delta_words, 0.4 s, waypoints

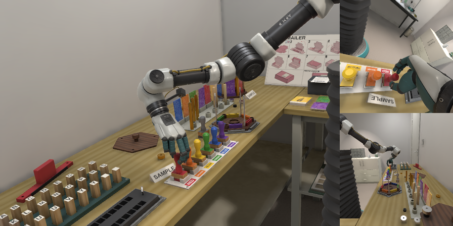R -22 462 957, 0 100 0, 52 0 -86, 32, tips 15 23 124, 23 70 125, 7 70 125, -10 40 66, -21 39 60. Base. Camera 546, -3 32 95, 99 10 0

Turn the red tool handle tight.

R away 1 tipaway 0 close 1t500499500r500500499l500500500 B500500500
